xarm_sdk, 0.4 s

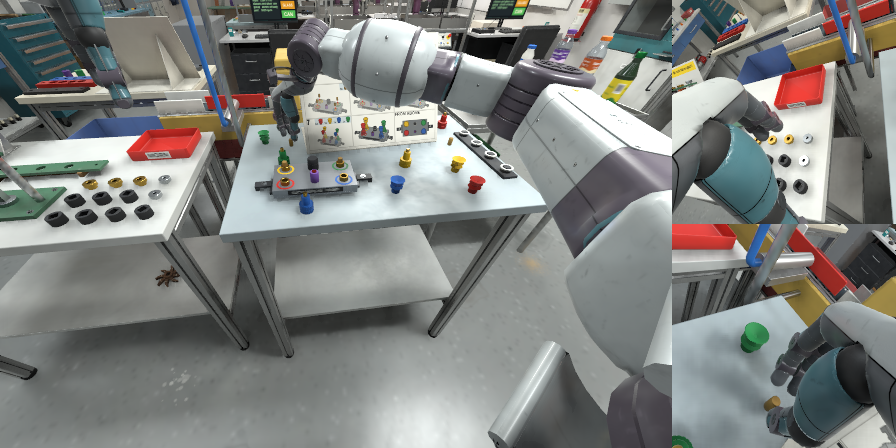R 893 -392 47, 1 0 -100, 100 -5 1, 23, tips 21 36 153, 33 80 155, 9 80 154. L 768 -45 265, 0 0 -100, -100 0 0, 119, tips 22 14 152, 30 -130 154, 6 -130 154. Base. Camera 240 -50 375, 55 -44 -71, -62 -78 0
right.set_servo_cartesian([893.3, -392.2, 46.9, 179.7, 0.1, 86.9])
right.set_gripper_position(167)
right.move_thumb(21.4, 36.0, 153.3)
right.move_index(33.4, 79.9, 155.0)
right.move_middle(9.4, 79.6, 154.4)
left.set_servo_cartesian([767.7, -44.7, 265.3, -180.0, 0.0, -90.0])
left.set_gripper_position(850)
left.move_thumb(21.5, 13.6, 151.9)
left.move_index(29.9, -129.7, 153.6)
left.move_middle(5.8, -130.2, 154.5)
base.move(0.0, 0.0, 0.0)

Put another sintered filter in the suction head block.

right.set_servo_cartesian([893.5, -392.0, 29.7, 179.7, 0.0, 86.9])
right.set_gripper_position(170)
right.move_thumb(21.5, 35.5, 153.3)
right.move_middle(9.4, 80.4, 154.3)
left.set_servo_cartesian([768.0, -45.1, 264.9, -180.0, 0.0, -90.0])
